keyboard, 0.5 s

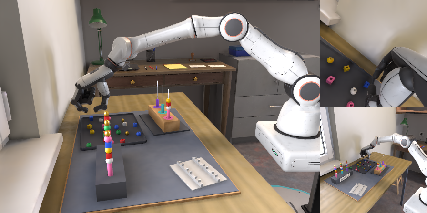R -279 382 1023, -8 100 -2, -95 -8 -29, 7, tips 24 46 155, 25 88 157, 9 62 105, -14 57 94, -30 55 85. Base. Camera 427, 0 33 94, 100 0 0

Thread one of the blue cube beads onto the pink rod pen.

> f14 s5 e2 x1
